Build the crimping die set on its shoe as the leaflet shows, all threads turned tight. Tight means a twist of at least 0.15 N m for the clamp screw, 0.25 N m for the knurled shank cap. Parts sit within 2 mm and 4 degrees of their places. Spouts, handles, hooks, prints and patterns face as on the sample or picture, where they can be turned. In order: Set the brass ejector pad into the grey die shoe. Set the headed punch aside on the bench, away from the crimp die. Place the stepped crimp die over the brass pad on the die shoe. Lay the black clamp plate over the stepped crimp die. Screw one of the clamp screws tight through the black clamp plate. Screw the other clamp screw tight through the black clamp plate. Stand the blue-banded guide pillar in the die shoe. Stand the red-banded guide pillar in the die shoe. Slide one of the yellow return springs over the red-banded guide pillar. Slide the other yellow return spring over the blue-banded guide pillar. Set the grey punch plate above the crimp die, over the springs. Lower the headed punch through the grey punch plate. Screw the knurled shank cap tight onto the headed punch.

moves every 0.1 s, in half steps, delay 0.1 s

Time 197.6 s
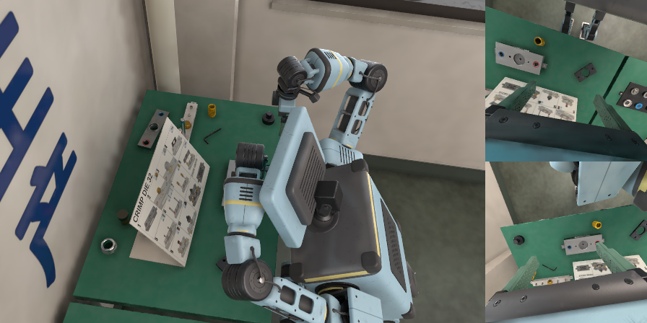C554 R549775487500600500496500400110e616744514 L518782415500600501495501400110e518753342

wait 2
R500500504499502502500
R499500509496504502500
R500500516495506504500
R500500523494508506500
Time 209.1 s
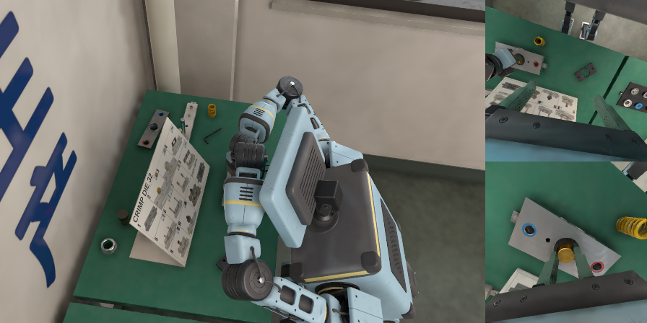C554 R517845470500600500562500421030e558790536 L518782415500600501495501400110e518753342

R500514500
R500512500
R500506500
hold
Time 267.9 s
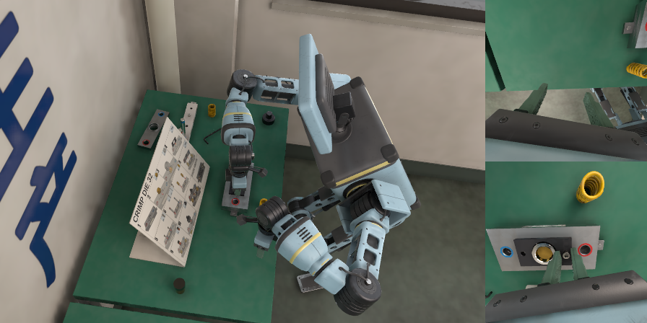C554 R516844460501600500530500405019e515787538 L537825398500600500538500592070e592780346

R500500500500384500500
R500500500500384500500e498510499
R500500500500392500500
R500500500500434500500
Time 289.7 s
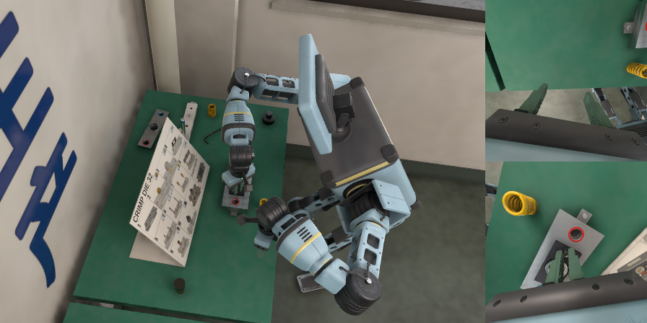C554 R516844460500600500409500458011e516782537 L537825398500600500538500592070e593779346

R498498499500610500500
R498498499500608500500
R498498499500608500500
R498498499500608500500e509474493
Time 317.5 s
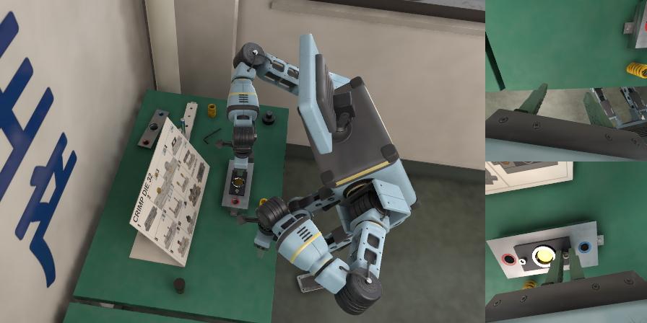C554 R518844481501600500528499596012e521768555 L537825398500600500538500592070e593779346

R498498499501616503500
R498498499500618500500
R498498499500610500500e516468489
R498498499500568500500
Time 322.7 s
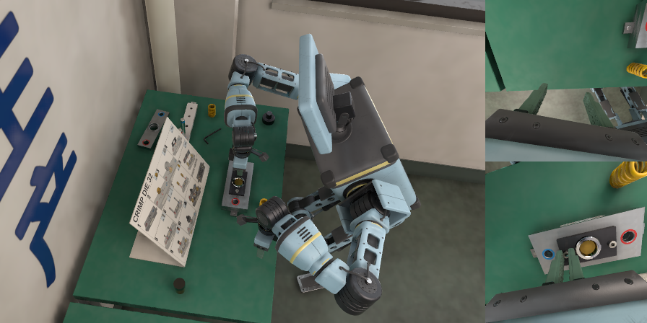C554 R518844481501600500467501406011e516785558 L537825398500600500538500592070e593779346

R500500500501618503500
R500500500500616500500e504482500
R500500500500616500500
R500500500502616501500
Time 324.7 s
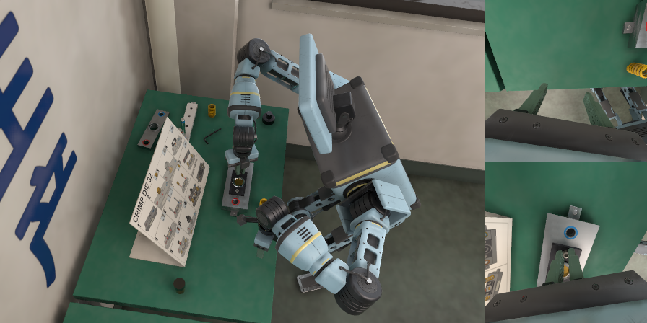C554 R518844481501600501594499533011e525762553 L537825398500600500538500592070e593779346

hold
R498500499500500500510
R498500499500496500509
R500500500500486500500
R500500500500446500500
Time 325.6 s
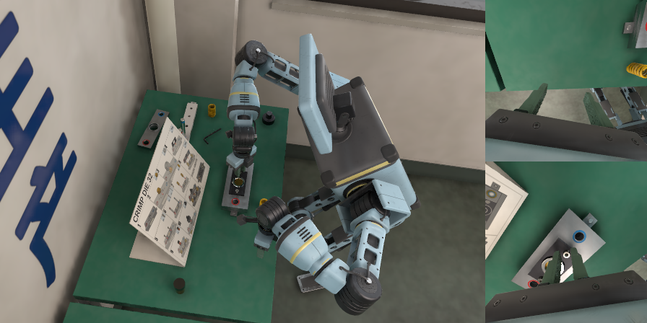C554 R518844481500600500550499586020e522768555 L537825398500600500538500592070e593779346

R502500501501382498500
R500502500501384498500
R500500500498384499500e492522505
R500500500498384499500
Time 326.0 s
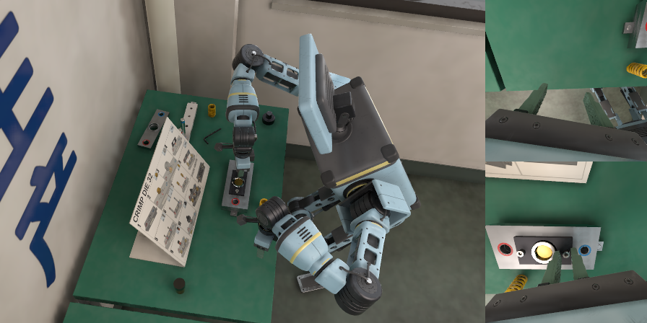C554 R518844481501600501465500594020e519773556 L537825398500600500538500592070e593779346

R500500500500384500500
R500500500500382500500e493520503
R500500500500382500500
R500500500498384499500
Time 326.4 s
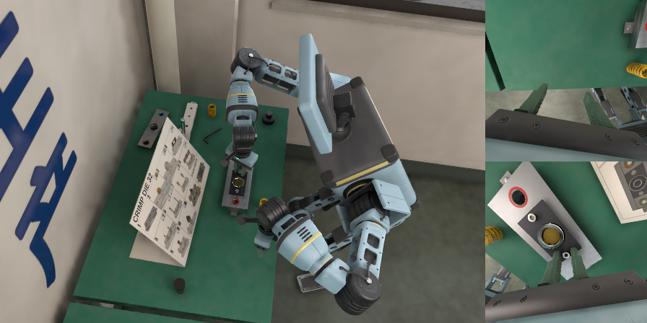C554 R518844481500600501405500533020e518778557 L537825398500600500538500592070e593779346

R500500500499384497500e496516502
R500500500501384498500
R500500500500382500500
R500500500500382500500
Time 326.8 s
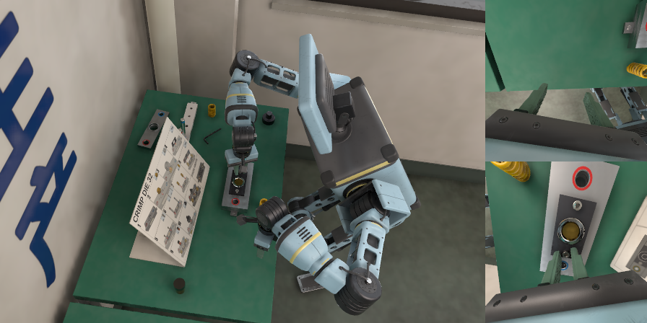C554 R518844481501600501414501448020e517782558 L537825398500600500538500592070e593779346

R500502500500384500500e497514498
R501500498498384499500
R500500500498382499500
R499500502500382500500e497514501
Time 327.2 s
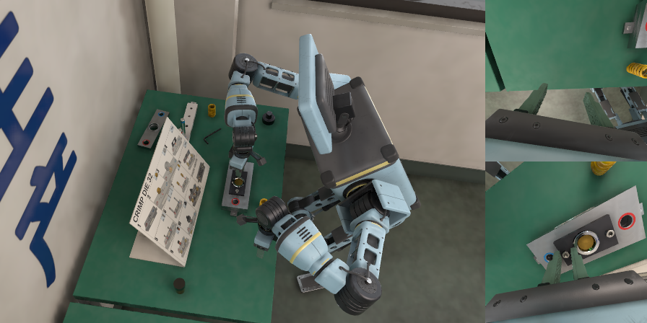C554 R518844481501600500485500401020e516786558 L537825398500600500538500592070e593779346

R500502500500384500500
R501500498501384498500
R500500500501384498500e498508499
R500500500500384500500
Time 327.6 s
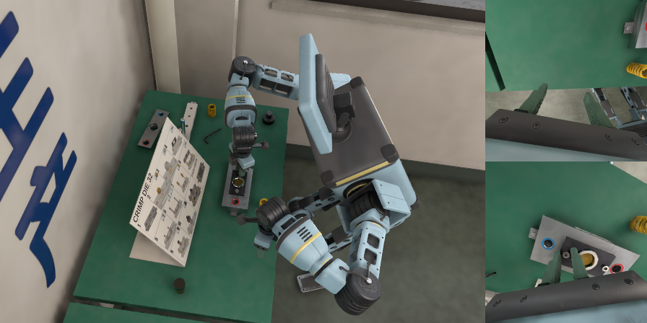C554 R518844481501600500567500426020e515789558 L537825398500600500538500592070e593779346

R500500500500390500500
R500500500500430500500
hold
hold
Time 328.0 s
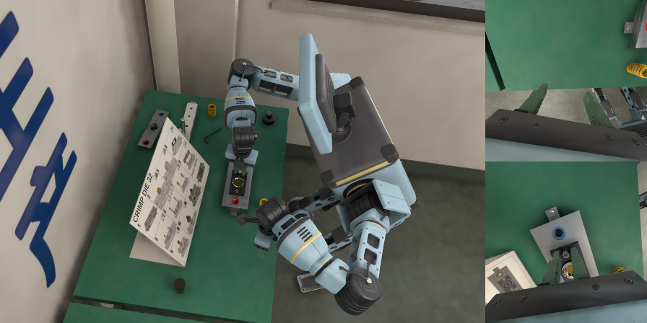C554 R518844481501600501598500480020e515791558 L537825398500600500538500592070e593779346

hold
R500500500500504500481
R500500500500514500500
R500500500500552500500
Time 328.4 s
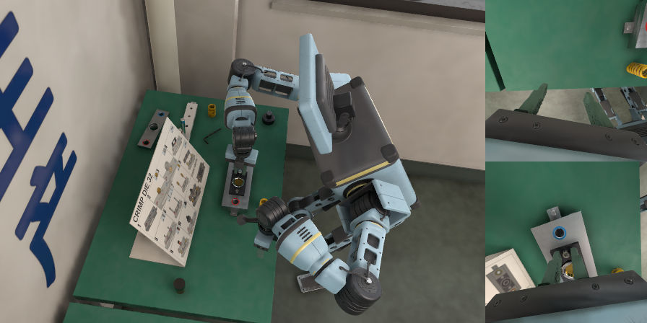C554 R518844481500600501597500477013e515791558 L537825398500600500538500592070e593779346

R500500500500594500500e503486499
R500500500500614500500
R500500500500616500500
R500500500502616501500e503484499
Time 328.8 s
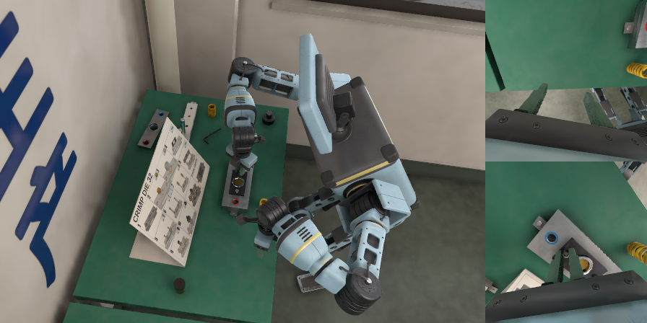C554 R518844481501600500561500421012e516789558 L537825398500600500538500592070e593779346

R500500500502618501500
R500500500502618501500
R500500500502616501500e504480498
R500500500502616501500
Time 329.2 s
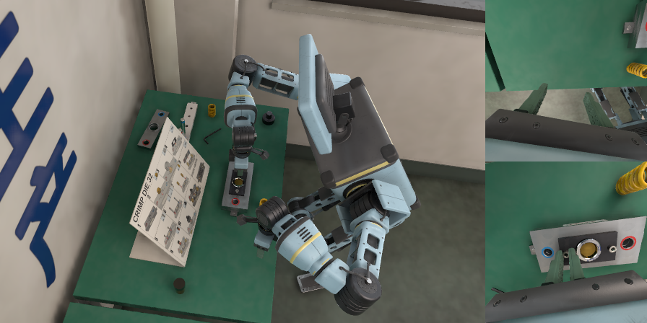C554 R518844481501600500477501403012e516785558 L537825398500600500538500592070e593779346

R500500500502618501500
R500500500502618501500e504480500
R500500500499616502500
R500500500501616503500
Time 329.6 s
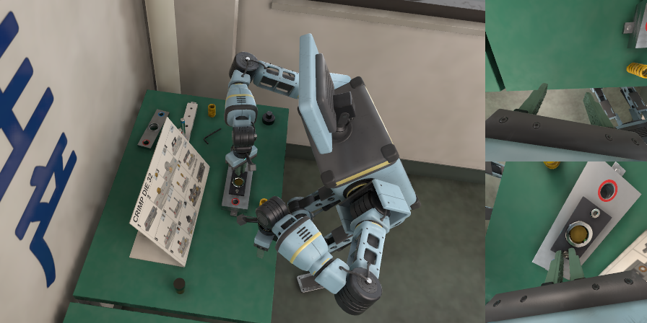C554 R518844481501600500410501456012e517781558 L537825398500600500538500592070e593779346

R500498500502616501500e506478494
R500498500500616500500
R500498500499618502500
R500498500500618500500e508476495
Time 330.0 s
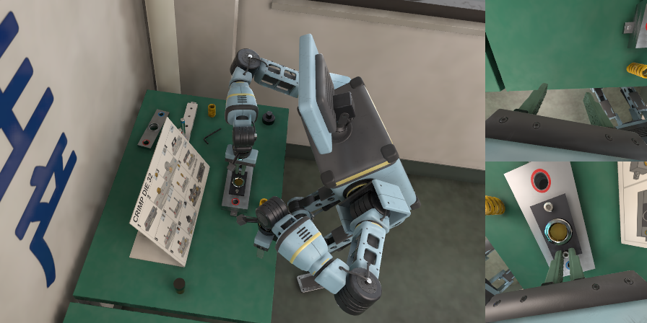C554 R518844481501600500408501540012e518777557 L537825398500600500538500592070e593779346

R500498500502616501500
R500498500502616501500
R500498500502616501500e509474493
R500498500502618501500
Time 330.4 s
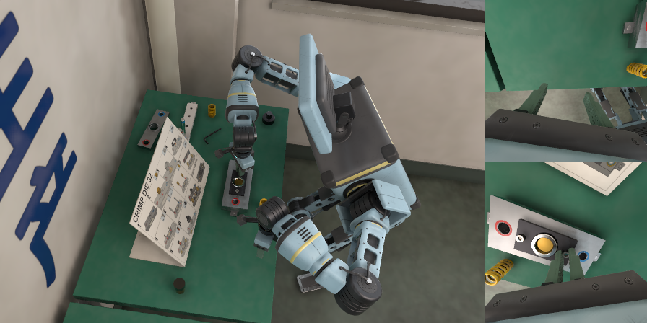C554 R518844481501600500473500596012e520772556 L537825398500600500538500592070e593779346

R500498500502618501500
R500498500502616501500e512470491
R500498500502616501500
R500498500502616501500
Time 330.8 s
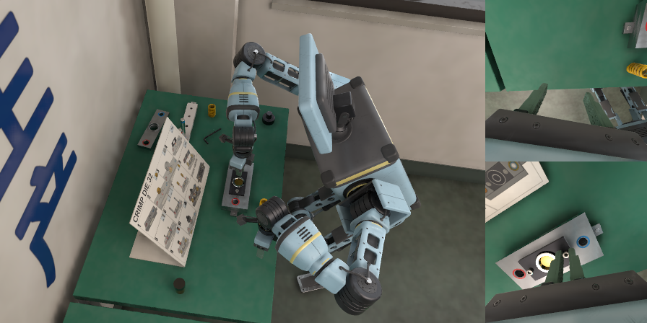C554 R518844481501600500557499582012e522766554 L537826398500600500538500592070e593779346

R500498500502608501500
R500498500500568500500e511478493
R500498500500524500500
R500498500500504500500
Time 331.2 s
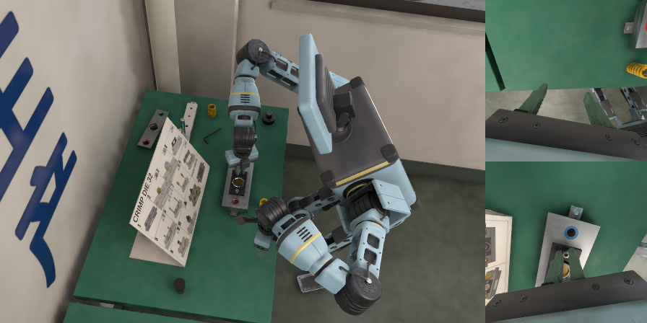C554 R518844481501600500594499533012e524762553 L537825398500600500538500592070e593779346

hold
R500498500500500500510
R500498500500496500507
R500498500500486500500
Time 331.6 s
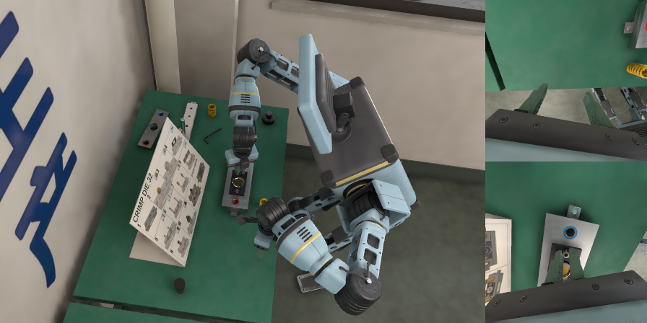C554 R518844481501600500594499533022e524762553 L537825398500600500538500592070e593779346

R500500500500446500500
R500500500500406500500
R499500502500388500500
R499500502500384500500e489526507
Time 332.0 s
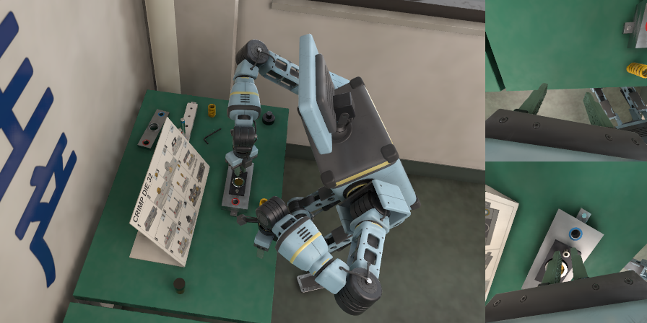C554 R518844481501600500568499574019e522767555 L537825398500600500538500592070e593779346

R500502500500382500500
R501500498500382500500
R500502500501384498500
R500500500501384498500e492520505
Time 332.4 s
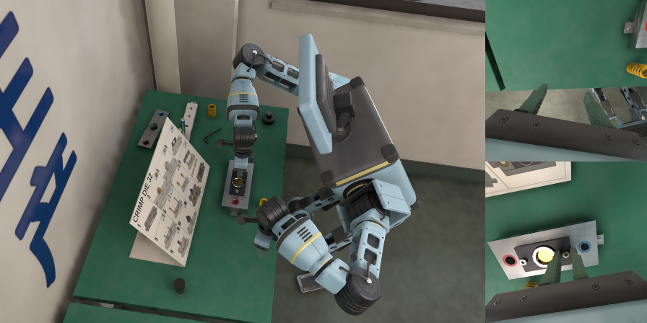C554 R518844481500600501486500599019e520773556 L537825398500600500538500592070e593779346

R500500500498384499500
R500500500498384499500
R500502500500382500500e493520503
R500500500500382500500
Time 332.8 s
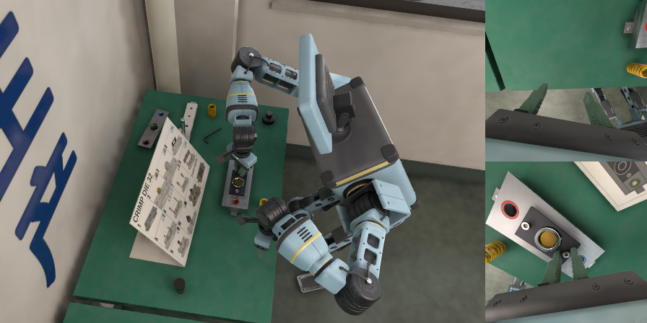C554 R518844481501600500415501553019e518777557 L537825398500600500538500592070e593779346

R500500500500384500500
R500500500500384500500e495518504
R500500500498382499500
R500500500499382497500
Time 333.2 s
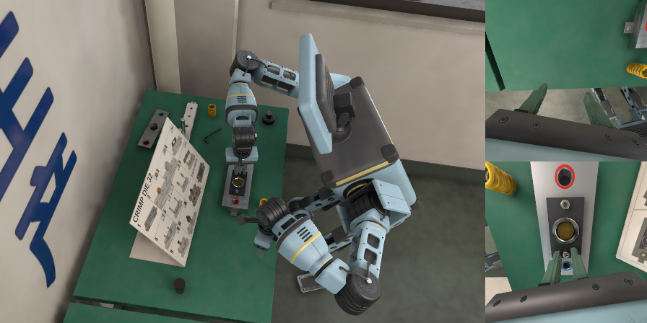C554 R518844481500600500405500468019e517782558 L537825398500600500538500592070e593779346

R500500500501384498500e496514502
R500500500500384500500
R500500500500384500500
R500502500500384500500e497514501
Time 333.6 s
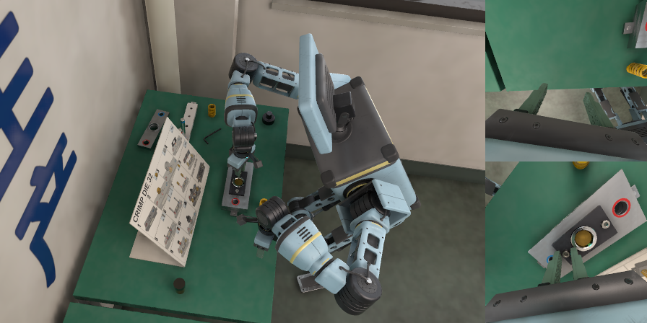C554 R518844481501600500464501407019e516786558 L537825398500600500538500592070e593779346

R500500500498382499500
R502500501500382500500
R500500500500384500500e498508499
R501500498501384498500
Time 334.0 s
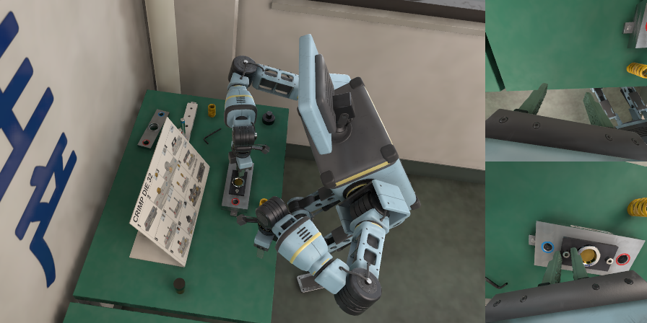C554 R518844481500600500549500413019e516788558 L537825398500600500538500592070e593779346

R500500500501384498500
R500502500500392500500
R500500500500432500500
R500500500500474500500
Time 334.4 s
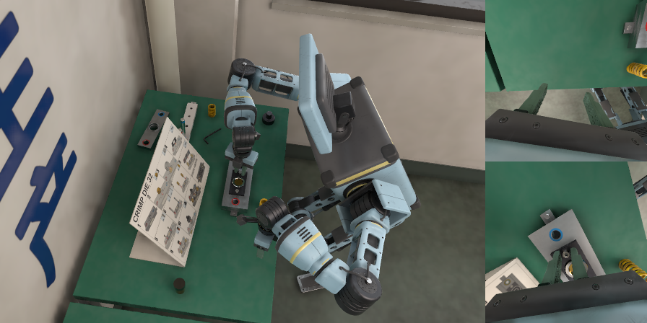C554 R518844481501600500597500475019e515791558 L537825398500600500538500592070e593779346

hold
hold
R500500500500504500481
R500500500500516500500e501492503
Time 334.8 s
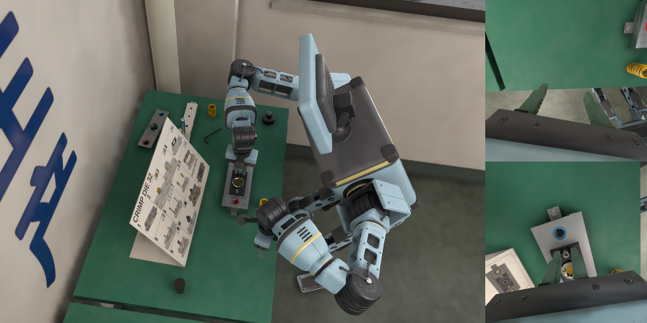C554 R518844481501600500598500480019e515792558 L537825398500600500538500592070e593779346

R500500500500552500500
R500500500500590500500
R500500500500610500500e503482502
R500500500500614500500
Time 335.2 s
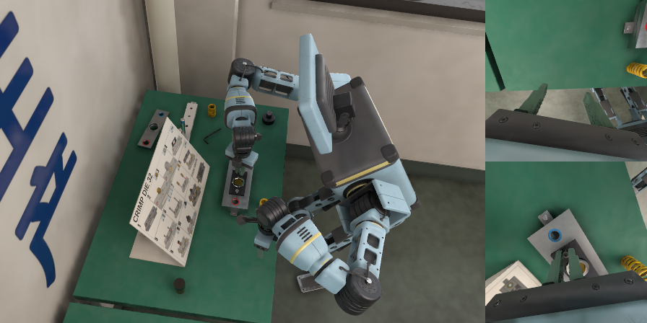C554 R518844481501600500578500437010e515789558 L537825398500600500538500592070e593779346

R500500500502614501500
R500498500502614501500
R500498500502614501500e503484499
R500498500500614500500
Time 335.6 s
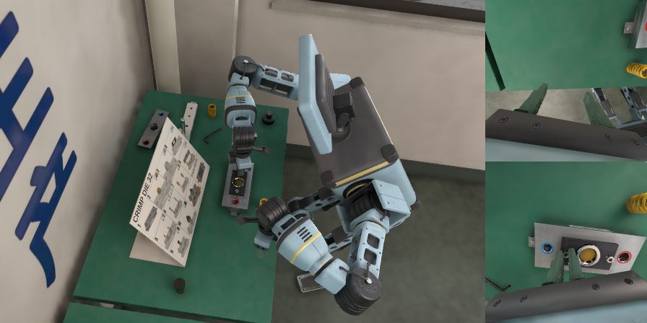C554 R518844481501600500503500400010e516786558 L537825398500600500538500592070e593779346

R500498500502612501500
R500498500502612501500e504480498
R500498500500614500500
R500498500499614502500
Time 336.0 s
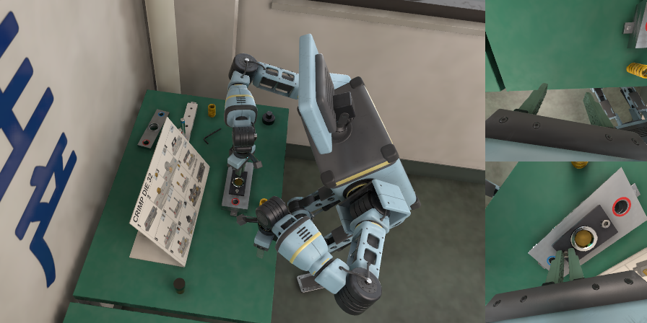C554 R518844481501600501427501431010e517783558 L537825398500600500538500592070e593779346

R500498500501612503500e505478499
R500498500502612501500
R500498500502614501500
R500498500500614500500e507478497
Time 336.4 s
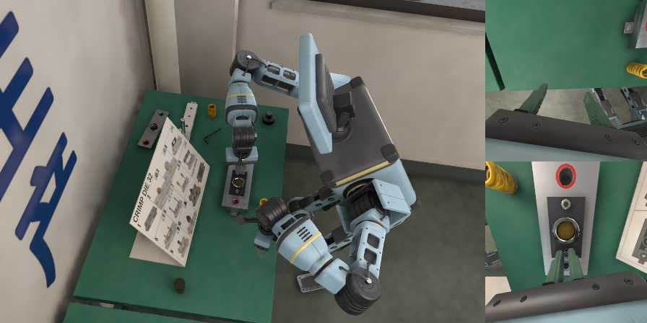C554 R518844481501600500400501510010e518779557 L537825398500600500538500592070e593779346

R500498500500614500500
R500498500502614501500
R500498500502614501500e508476495
R498498499499614502500
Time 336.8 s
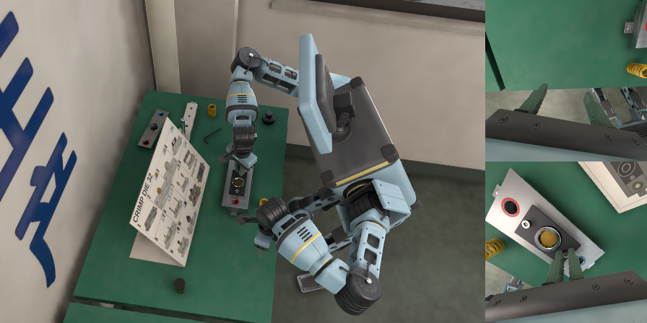C554 R518844481501600501441500581011e519775557 L537825398500600500538500592070e593779346

R498498499499616502500e510472495
R500498500502608501500
R500498500500566500500
R500498500500524500500
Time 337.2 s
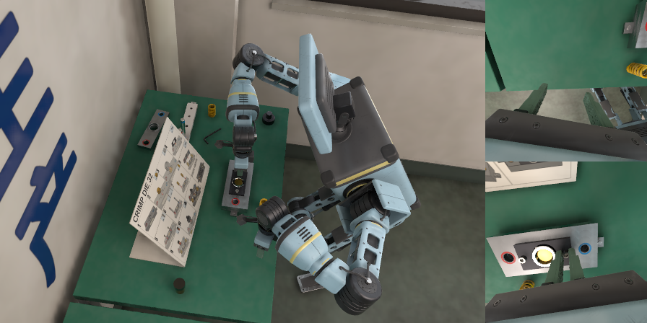C554 R518844481500600500517499599011e521770556 L537825398500600500538500592070e593779346

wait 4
R501496498
hold
hold
R501496498500530500500
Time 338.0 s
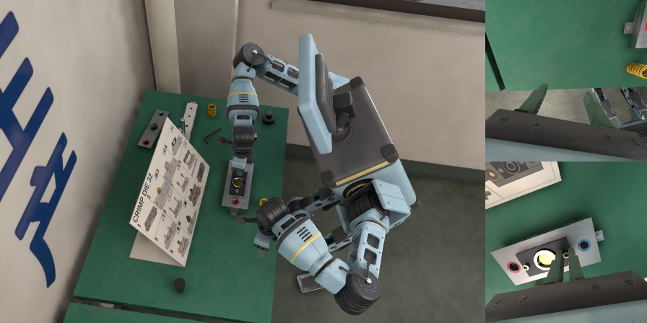C554 R518844481501600500521500598011e521770556 L537825398500600500538500592070e593779346

R501496498500560500500
R501496498500572500500e510478492
R499496497500570500500
R499496497500546500500
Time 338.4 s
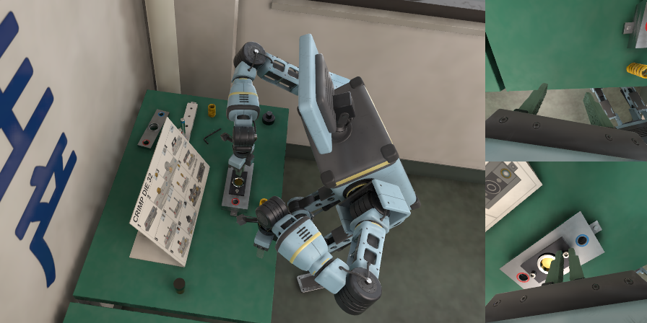C554 R518844481501600500558499581012e522766555 L537825398500600500538500592070e593779346

hold
hold
hold
R498496499500502500515
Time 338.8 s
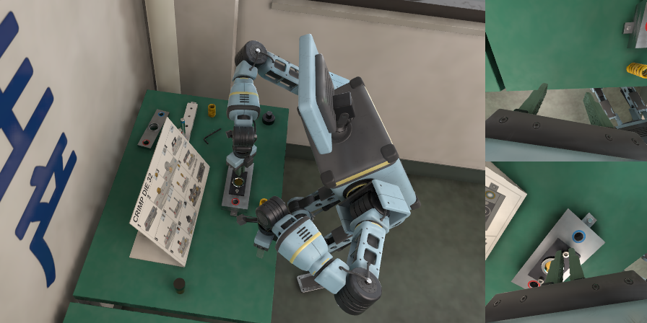C554 R518844481501600500569499573012e522766554 L537825398500600500538500592070e593779346

hold
R500498500500500500500
hold
hold
hold
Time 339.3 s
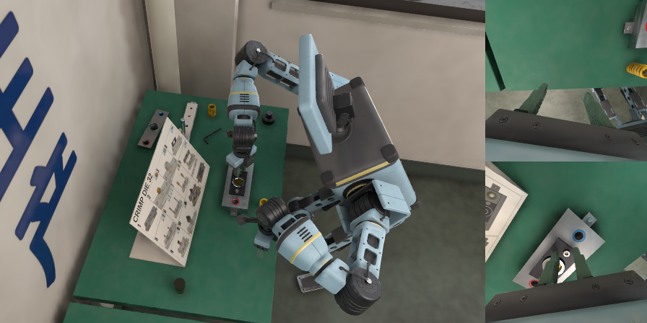C554 R518843481501600500569499572027e522766554 L537825398500600500538500592070e593779346

hold
hold
R500502500
hold
R500502500
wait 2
R499488502500500500504
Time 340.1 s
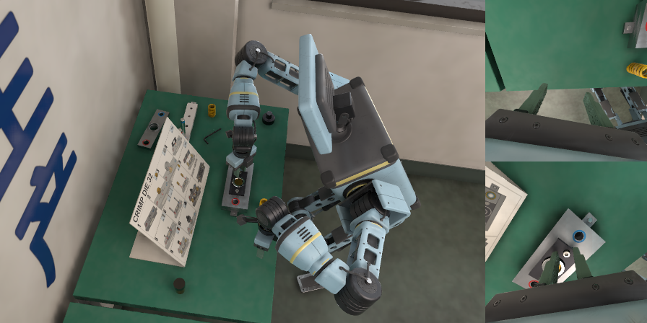C554 R518844481501600500569499572027e522766554 L537825398500600500538500592070e593779346

R496474502500502500500
R484468511500508500500
R468470525500514500500
R448472543500524500500
